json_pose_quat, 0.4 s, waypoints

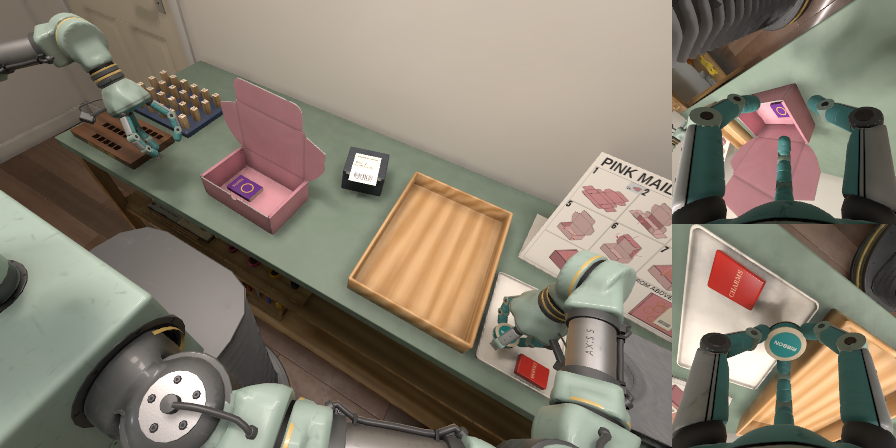R 442 -586 66, 0 0 -100, -1 100 0, 39, tips 0 -26 146, 25 14 146, -24 14 146. L 402 298 161, 0 -50 -87, 1 87 -50, 62, tips 0 39 146, 34 -19 146, -34 -19 146. Base. Camera 75 -343 680, 54 25 -80, 50 -86 7
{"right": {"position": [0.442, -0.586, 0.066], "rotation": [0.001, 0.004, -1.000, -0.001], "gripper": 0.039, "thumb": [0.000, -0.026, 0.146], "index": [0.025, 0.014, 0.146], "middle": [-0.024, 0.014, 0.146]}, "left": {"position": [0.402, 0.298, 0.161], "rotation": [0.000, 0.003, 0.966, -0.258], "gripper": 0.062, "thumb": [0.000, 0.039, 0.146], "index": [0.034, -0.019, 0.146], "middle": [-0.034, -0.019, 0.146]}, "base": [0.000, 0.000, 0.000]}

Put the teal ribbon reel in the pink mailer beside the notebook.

{"right": {"position": [0.447, -0.537, 0.126], "rotation": [0.001, 0.010, -1.000, -0.001], "gripper": 0.025, "thumb": [0.000, -0.017, 0.143], "index": [0.012, 0.007, 0.141], "middle": [-0.011, 0.006, 0.141]}, "left": {"thumb": [0.000, 0.039, 0.147], "index": [0.033, -0.019, 0.146], "middle": [-0.034, -0.019, 0.147]}}
